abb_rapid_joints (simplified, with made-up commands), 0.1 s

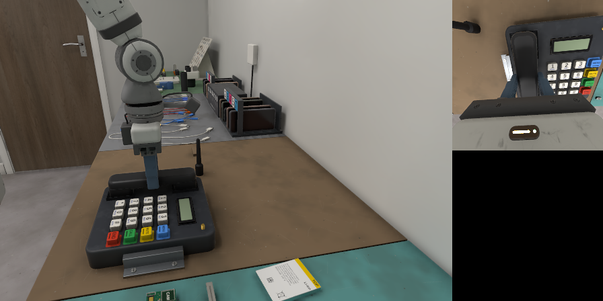R joints -1 25 130 1 25 14, 454 10 63, 0 0 -100, -23 -97 0, 41. Torso joints 488. Base. Camera 370 -506 339, 39 83 -40, 90 -43 0
MoveAbsJ [-1.3,24.7,130.1,0.5,24.9,14.3], v10, fine, tool0;
g_MoveTo 41.3;
Set_torso [487.8];
Set_base [0.0,0.0,0.0];

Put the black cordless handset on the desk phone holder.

MoveAbsJ [-1.4,24.9,130.1,0.5,24.8,14.3], v10, fine, tool0;
g_MoveTo 52.3;
Set_base [0.1,0.0,0.0];
